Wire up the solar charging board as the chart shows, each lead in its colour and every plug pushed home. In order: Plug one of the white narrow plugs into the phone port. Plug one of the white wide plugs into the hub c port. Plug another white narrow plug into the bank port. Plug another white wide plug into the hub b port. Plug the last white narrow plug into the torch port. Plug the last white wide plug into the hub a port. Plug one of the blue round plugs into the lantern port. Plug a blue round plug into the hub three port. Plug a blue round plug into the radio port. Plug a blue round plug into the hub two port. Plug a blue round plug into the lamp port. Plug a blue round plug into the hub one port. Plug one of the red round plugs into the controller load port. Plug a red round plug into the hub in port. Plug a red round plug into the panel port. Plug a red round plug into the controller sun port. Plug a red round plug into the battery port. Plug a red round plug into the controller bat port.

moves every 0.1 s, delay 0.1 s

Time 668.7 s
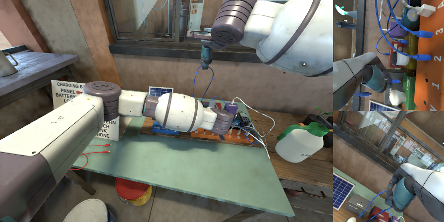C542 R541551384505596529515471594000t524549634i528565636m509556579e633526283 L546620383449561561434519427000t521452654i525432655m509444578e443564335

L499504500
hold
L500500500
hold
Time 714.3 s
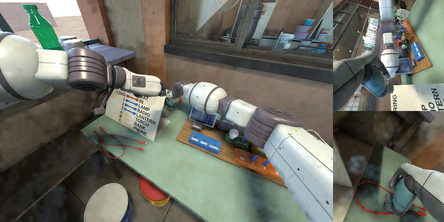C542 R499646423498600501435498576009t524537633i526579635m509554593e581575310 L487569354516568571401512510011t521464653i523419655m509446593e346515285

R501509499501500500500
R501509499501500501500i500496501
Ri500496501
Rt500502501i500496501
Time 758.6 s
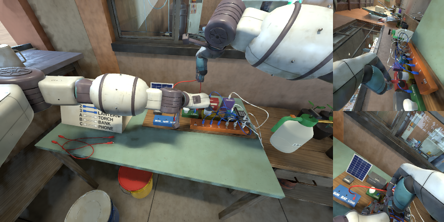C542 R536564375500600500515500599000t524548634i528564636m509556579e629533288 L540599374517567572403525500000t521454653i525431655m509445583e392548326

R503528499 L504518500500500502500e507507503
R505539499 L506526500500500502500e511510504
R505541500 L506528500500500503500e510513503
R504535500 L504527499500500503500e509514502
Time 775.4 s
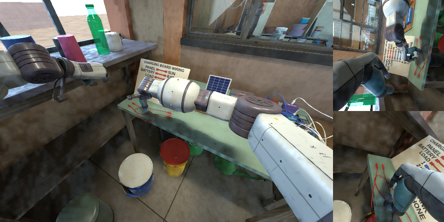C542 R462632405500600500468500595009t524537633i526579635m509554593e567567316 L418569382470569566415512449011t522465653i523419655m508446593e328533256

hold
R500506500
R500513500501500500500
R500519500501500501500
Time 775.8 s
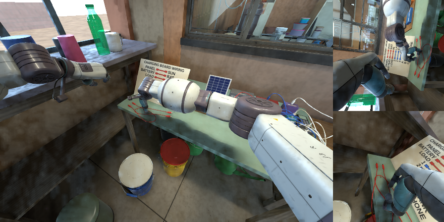C542 R462633405500600500468500595009t524537633i526579635m509554593e567568316 L418570382470569566415512449011t522465653i523419655m508446593e328533256

R500519500501500501500
R501519500
R500517500501500500500
R500514500e498505499
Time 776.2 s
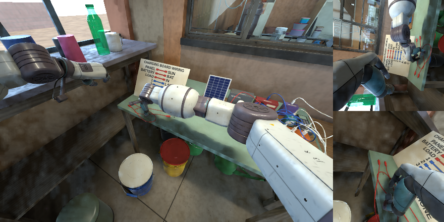C542 R462641405499600501468499595009t524537633i526579635m509554593e566573314 L418570382470569566415512449011t522465653i523419655m508446593e328533256

R499512499e499503499
R500509500
R500507499
R500504500
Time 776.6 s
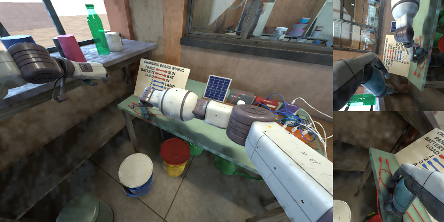C542 R462645405499600502468498595009t524537633i526579635m509554593e566575314 L418569382470569566415512449011t522465653i523419655m508446593e328533256

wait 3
R501506500t500503500i500497501
R501508500500500500500t500504500i500496501
R501508499501500500500
Rt500503501i500496501
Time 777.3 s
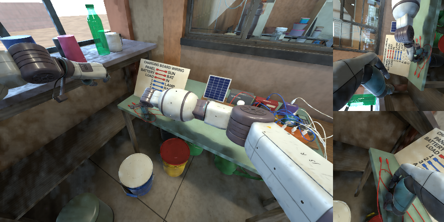C542 R462646406499600503468497595005t524539633i527576634m509554593e566576314 L418569382470569566415512449011t522465653i523419655m508446593e328533256

Ri500496501
R500508500t500502501i500496501
Rt500503501i500496501
Ri500496501
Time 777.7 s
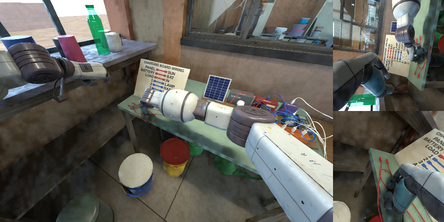C542 R461646405499600503468496595002t524541633i527572635m509554593e566576314 L418569382470569566415512449011t522465653i523419655m508446593e328533256

Rt500503501i500496501
Rt500504501i500496501
Ri500496501
Rt501504501i501496501
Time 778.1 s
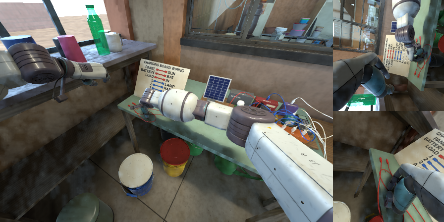C542 R461646405499600503468497595000t523545633i528567635m509554593e566576314 L418569382470569566415512449011t522465653i523419655m508446593e328533256

R501506500t501504500
R501504500i501497500
R501502501t501504500i500497500
R501500501t501505500
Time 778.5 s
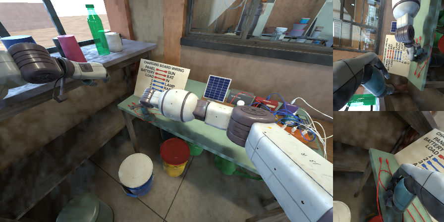C542 R461645405499600503468497595000t524547633i529564635m509554593e566576314 L418569382470569566415512449011t522465653i523419655m508446593e328533256

R501497500t501501499i500499499
R501494500t501504498i500496498m500500497
R500488500t501505497i501495497m500499496
R500483500
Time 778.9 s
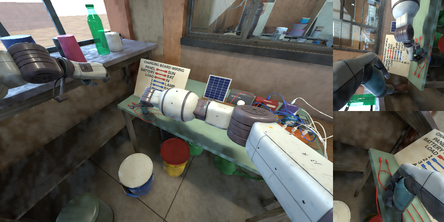C542 R462644405499600503468497595000t523547634i528564635m509554593e567575314 L418569382470569566415512449011t522465653i523419655m508446593e328533256

R500479500m500500496e504487503
R500479500m500500496e504488502
R500485501m500500496e502491502
R500495500m500500496e500496501
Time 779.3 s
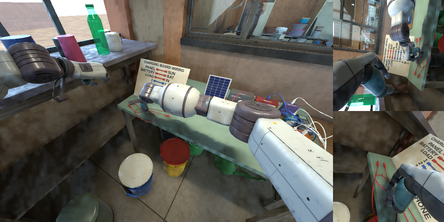C542 R462635405499600503468496595000t524547634i528563636m509554587e568570315 L418569382470569566415512449011t522465653i523419655m508446593e328533256

Rm500500496
Rm500500496
Rm500501497
hold
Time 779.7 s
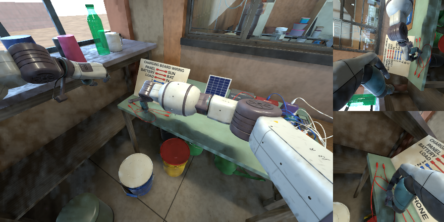C542 R462635405499600503468497595000t524547634i528563636m509554582e568570315 L418570382470569566415512449011t522465653i523419655m508446593e328533256

Rm500502499
R500499501m500501499
R502489504
R505477509
R509464514
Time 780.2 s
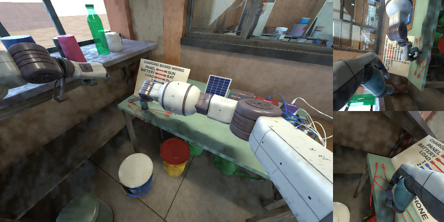C542 R462634405499600503468497595000t524547634i528563636m509555580e568569315 L418570382470569566415512449011t522465653i523419655m508446593e328533256

R511458517e504476504
R512452518502502500500e504473505
R511450518504503500500e504473504
R511450517506506500500e505474503
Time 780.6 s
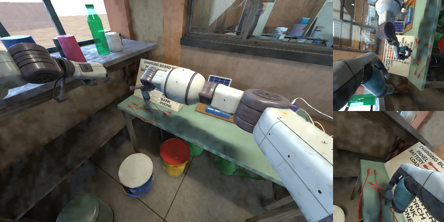C542 R466617412499600504469496595000t524547634i528563636m509555580e569561317 L418570382470569566415512449011t522465653i523419655m508446593e328533256

R510449516508508499500e503474503
R508449513509509499500e501474503
R507448511509510499500e500474502
R506447509509510499500e498473502
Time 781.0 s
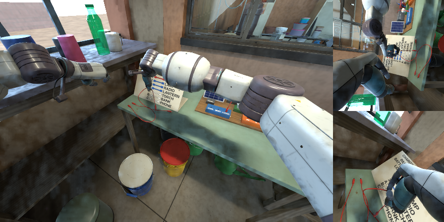C542 R470597418501599514478486597000t524547634i528563636m509555580e571550318 L418569382470569566415512449011t522465653i523419655m508446593e328533256

R505447507510509499500e499475501
R503446506510509499500e496474501
R503447504510510499500e494473501
R502446503509510499500e491472501
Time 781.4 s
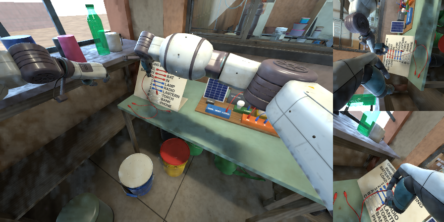C542 R473572423505596528493472596000t524547634i528563636m509555580e570537319 L418570382470569566415512449011t522465653i523419655m508446593e328533256

R501446502509510499500e491473500
R500445501510509499500e489472500
R500447499510510499500e488471499
R499445499510510499500e486469498
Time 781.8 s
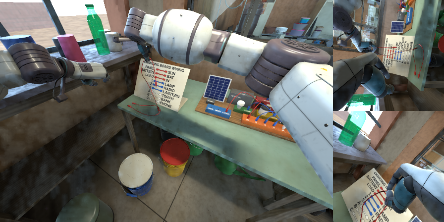C542 R474550424510591540505459591000t524547634i528563636m509555580e566525318 L418570382470569566415512449011t522465653i523419655m508446593e328533256

R499447498509510498500
R499446499509509498500
R499447499509509499500e482474497
R499447499510510499500e481471495
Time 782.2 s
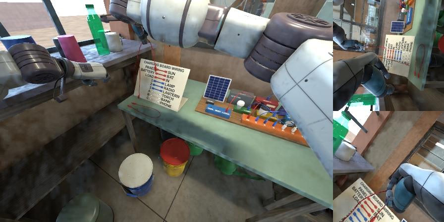C542 R474530424517586548515449585000t524547634i528563636m509555580e561517318 L418570382470569566415512449011t522465653i523419655m508446593e328533256

R499446499510510499500e479470494
R498447499510510498500e477471493
R499448499509509499500e478462489
R499452499508509499500e479463487
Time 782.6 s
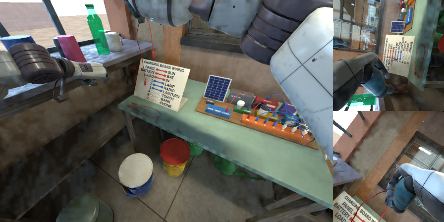C542 R474508424525579557525438575000t523547634i528563636m509555580e553505316 L418570382470569566415512449011t522465653i523419655m508446593e328533256

R500456499508508499500e479471489
R499462499507507499500e481480491
R499470500506505499500
R500481500504503499500
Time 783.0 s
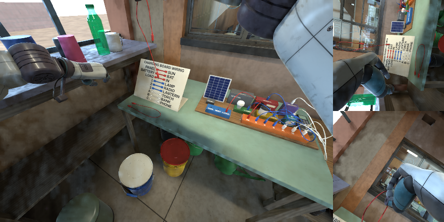C542 R474488423533572562533430563000t523547634i528563636m509555580e543492311 L418570382470569566415512449011t522465653i523419655m508446593e328533256

R500493500
hold
hold
hold
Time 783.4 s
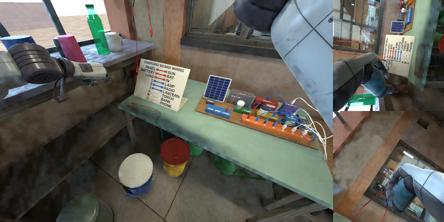C542 R474485423534570563534428561000t523547634i528563636m509555580e542491311 L418570382470569566415512449011t522465653i523419655m508446593e328533256

hold
hold
hold
hold
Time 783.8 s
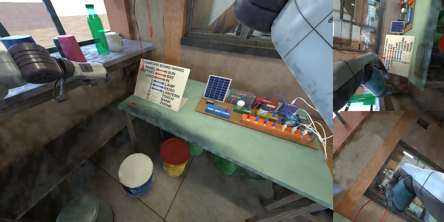C542 R474485423534570563533428561000t523547634i528563636m509555580e542491311 L418570382470569566415512449011t522465653i523419655m508446593e328533256

hold
hold
hold
hold
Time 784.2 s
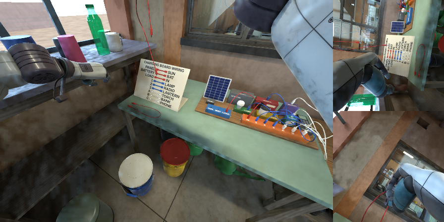C542 R474485423534570563533428561000t523547634i528563636m509555580e542491311 L418570382470569566415512449011t522465653i523419655m508446593e328533256

hold
hold
hold
hold
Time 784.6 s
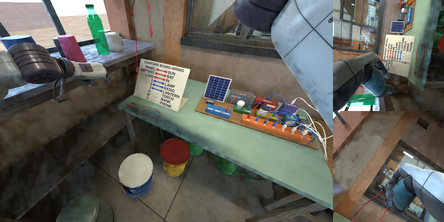C542 R474485423534570563533428561000t523547634i528563636m509555580e542491311 L418570382470569566415512449011t522465653i523419655m508446593e328533256

hold
hold
hold
hold
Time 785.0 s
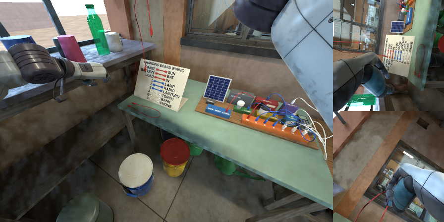C542 R474485423534570563533428561000t523547634i528563636m509555580e542491311 L418570382470569566415512449011t522465653i523419655m508446593e328533256

hold
hold
hold
hold
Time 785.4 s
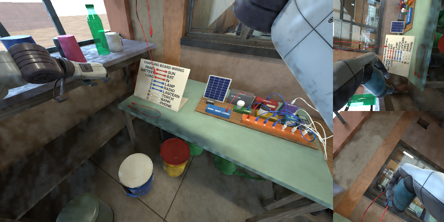C542 R474485423534570563533428561000t523547634i528563636m509555580e542491311 L418570382470569566415512449011t522465653i523419655m508446593e328533256

hold
hold
hold
hold
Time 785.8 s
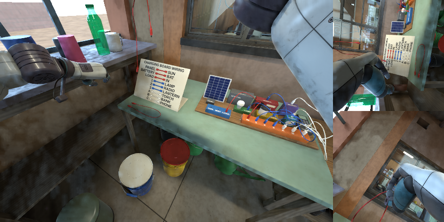C542 R474485423534570563533428561000t523547634i528563636m509555580e542491311 L418570382470569566415512449011t522465653i523419655m508446593e328533256

hold
hold
hold
hold
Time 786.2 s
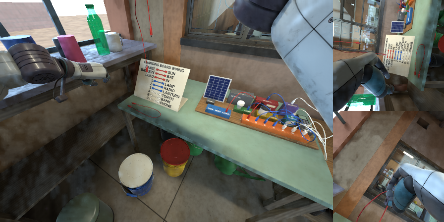C542 R474485423534570563533428561000t523547634i528563636m509555580e542491311 L418570382470569566415512449011t522465653i523419655m508446593e328533256

hold
hold
hold
L513500495500503500500i500499500
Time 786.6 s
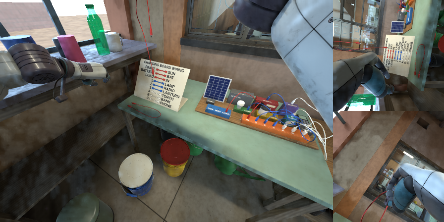C542 R474485423534570563533428561000t523547634i528563636m509555580e542491311 L418570382470569566415512449011t522465653i523419655m508446593e328533256

L527500489500505500500t500496499i500503499m500500499
L540500485500508500500t500499500i500501500m500499500
L547499483500510500500t500498500i500501500e507489516
L551499481500511500500t500495499i500505499m500500498
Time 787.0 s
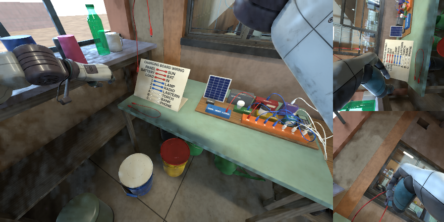C542 R474485423534570563533428561000t523547634i528563636m509555580e542491311 L427570379474569568412512454009t522463653i523421654m508446592e330532259

L552499480500511500500t501489497i502510497m500501496
L552502479500511500500t500501500i500498500m500500501
L552500480500511500500i499495502m500500502
L552501481500511500500t499507502e516488529
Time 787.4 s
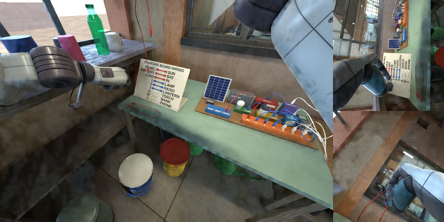C542 R474485423534570563533428561000t523547634i528563636m509555580e542491311 L449569370485568571406512468000t522456651i525427653m508446590e333528267

L553500481500511500500e517485530
L553500480500511499500e520487531
L553500480500511499500e522488532
L552500481499511500500e525488534
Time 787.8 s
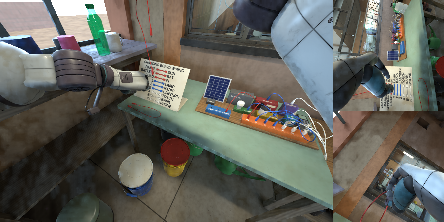C542 R474485423534570563533428561000t523547634i528563636m509555580e542491311 L471570362495568573402512482010t521463653i523420655m508446593e341523280

L552500481500511500500e526489534
L549500482500511500500e527491532
L546501483500510500500e527491530
L540500485500509499500e525491525
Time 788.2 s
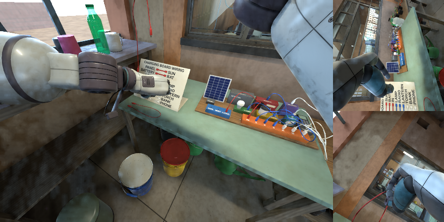C542 R474485423534570563533428561000t523547634i528563636m509555580e542491311 L492570354506568573401512497010t521463653i523420655m508446593e352518293

L535500487500508499500e523495522
L528500489500506500500e518496518
L522500492500505500500
L513500495
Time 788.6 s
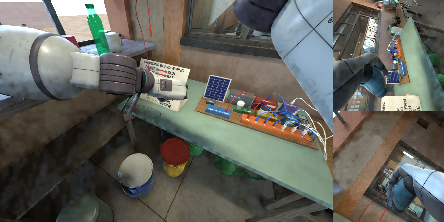C542 R474485423534570563533428561000t523547634i528563636m509555580e542491311 L508570348514568572401512508010t521463653i523420655m508446593e362515303

hold
hold
hold
hold
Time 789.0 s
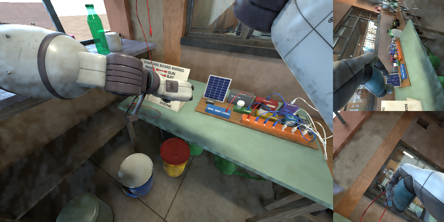C542 R474485423534570563533428561000t523547634i528563636m509555580e542491311 L511570347516568571401512510010t521463653i523420655m508446593e364515305

hold
B501500500
B509500500
B522500500
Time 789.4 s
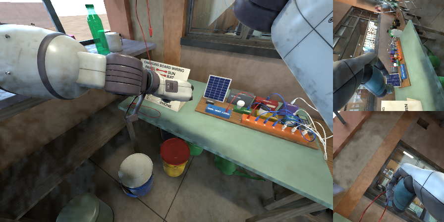C542 R474485423534570563533428561000t523547634i528563636m509555580e542491311 L511570347516568571401512510010t521463653i523420655m508446593e364515305

B537501500
B550501501
B559501501
B564501501
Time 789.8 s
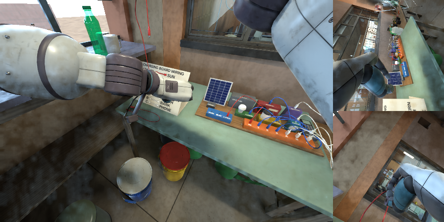C542 R474484423534570563533428561000t523547634i528563636m509555580e543491315 L511569347516568572401512510010t521463653i523420655m508446593e365515309

B563501500
B558501500
B548501500
B536501501
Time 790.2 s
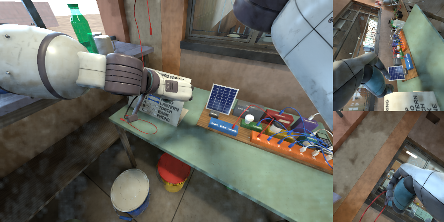C542 R474485423534570563533428561000t523547634i528563636m509555580e542491310 L511570347516569571401512510010t521463653i523420655m508446593e364515304

B522500500
hold
hold
hold
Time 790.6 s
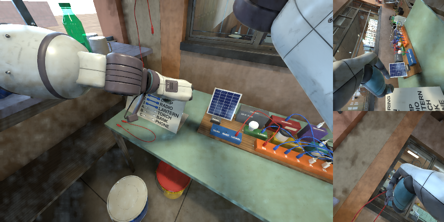C542 R474485423534570562533429562000t523547634i528563636m509555580e542491309 L511570347516569571401512510010t521463653i523420655m508446593e364515304

hold
hold
hold
hold
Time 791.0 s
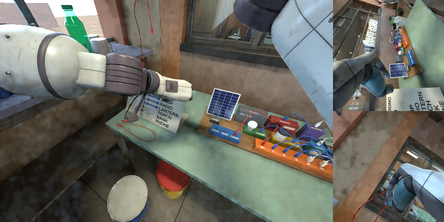C542 R474484423534570563533428561000t523547634i528563636m509555580e542491311 L511570347516568571401512510010t521463653i523420655m508446593e364515306

hold
hold
hold
hold
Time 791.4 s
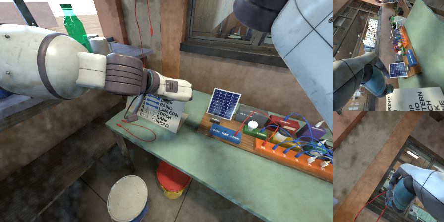C542 R474484423534570563533428561000t523547634i528563636m509555580e542491311 L511570347516568571401512510010t521463653i523420655m508446593e364515305

hold
R507500498 Lt500501500i500499500
R513500495
R520499492
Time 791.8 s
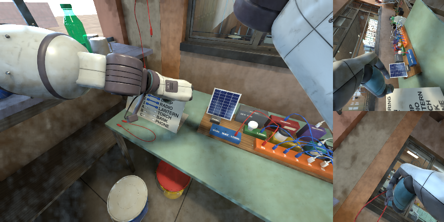C542 R475485423534570563533428561000t523547634i528563636m509555580e543491310 L511570347516568571401512510010t521463653i523420655m508446593e364515305

R524500491
R526500491e529497498
R527501491e530496497
R532500489e536497495
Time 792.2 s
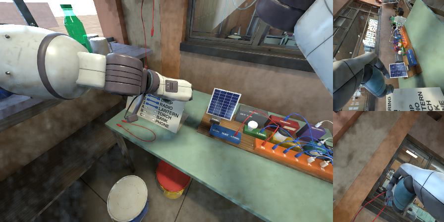C542 R484485420534569563533428561000t523547634i528563636m509555580e554491310 L511570347516568571401512510011t521464653i523419655m508446593e364515305

R539500486e542499494
R546500484e547500492
R550499482e550499489
R552500481e552502487
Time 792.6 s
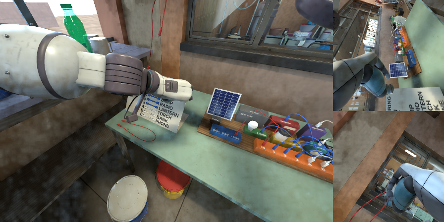C542 R499484414534569564533428561000t523547634i528563636m509555580e571490308 L511570347516568571401512510011t521464653i523419655m508446593e364515305

R552501481e551504485
R552501482e550504482
R552500482e549504480
R553500481e548505478
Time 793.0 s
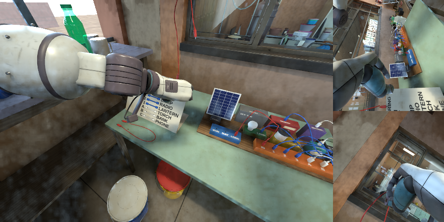C542 R519485406534569564533428561000t523547634i528563636m509555580e592491301 L511570347516568571401512510011t521464653i523419655m508446593e364515305

R553500481e547506476
R553503481e545508475
R551504481e544511474 L502500501
R550508482e542512473 L512502503
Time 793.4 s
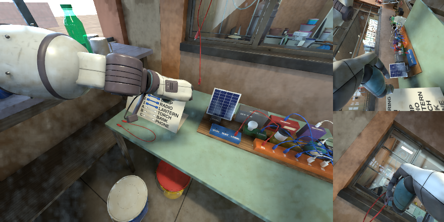C542 R541485398534569564533428561000t523547634i528563636m509555580e612494291 L511570347516568571401512510011t521464653i523419655m508446593e364515305

R549512483e540514472 L524505506
R545517485e537516473 L536507508500501500500
R541522487e533516474 L543509510
R537522488 L547508512500501500500
